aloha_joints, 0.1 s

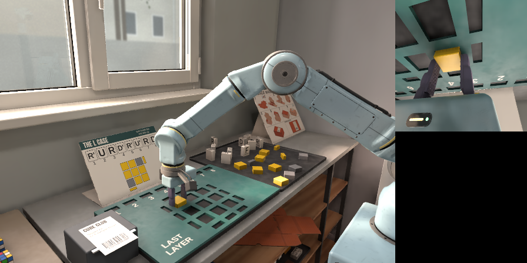R joints -33 52 -2 78 -14 58 15, 581 329 38, 1 0 -100, -1 100 0, 37. Torso joints 428. Camera 40 817 445, 65 -71 -26, -73 -68 1
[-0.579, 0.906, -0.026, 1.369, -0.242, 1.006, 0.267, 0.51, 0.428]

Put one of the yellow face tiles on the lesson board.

[-0.579, 0.906, -0.027, 1.369, -0.242, 1.004, 0.268, 0.65, 0.428]
